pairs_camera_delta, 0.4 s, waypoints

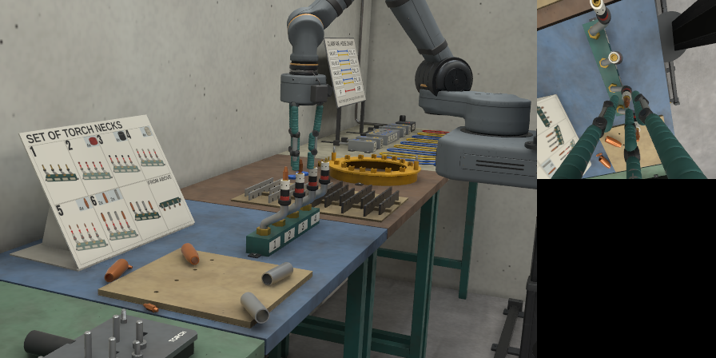R 72 -37 1607, -3 98 21, 100 2 4, 31. Base. Camera 475, 3 -98 -21

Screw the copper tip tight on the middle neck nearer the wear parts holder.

position x=+0 y=+6 z=+1 rotation rx=-0.3 ry=-3.1 rz=-0.8 | base forward=+0 left=+1 turn_left=+0.0
